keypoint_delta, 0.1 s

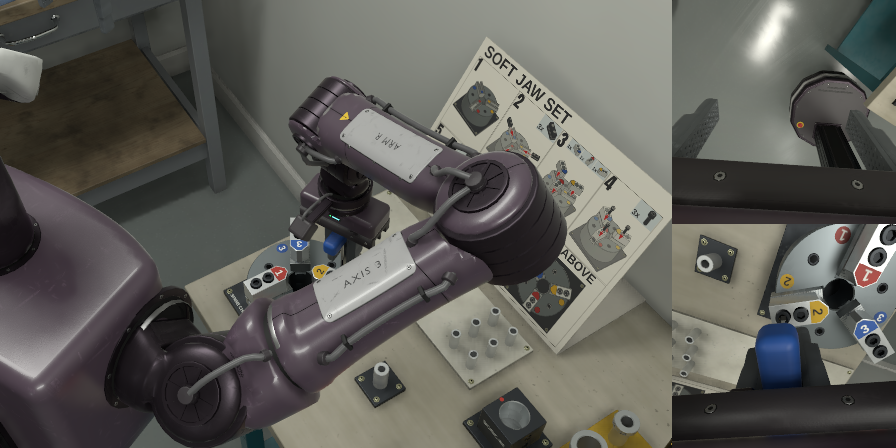R 20 924 695, 0 100 0, -85 0 53, 19. L -379 759 1021, 0 100 0, 86 0 -51, 110. Base. Camera 1973, 1 78 63, 100 -1 0

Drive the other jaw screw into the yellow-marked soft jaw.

R501500500487499518513499479 L500500500 B500500500
